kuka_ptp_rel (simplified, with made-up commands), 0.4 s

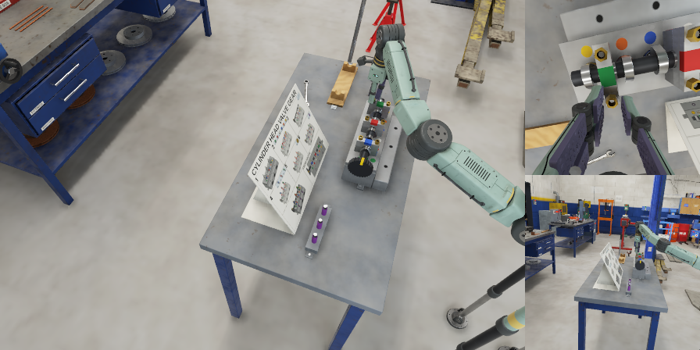R joints -10 107 80 51 -97 -108 129, 843 -178 181, 0 0 -100, -14 99 0, 21. Torso joints 602. Base. Camera 430 861 1107, 42 -44 -80, -75 -66 -3

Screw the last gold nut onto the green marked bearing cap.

PTP_REL {A1 -0.62, A2 0.98, A3 1.93, A4 0.78, A5 -2.28, A6 0.89, A7 -49.49}
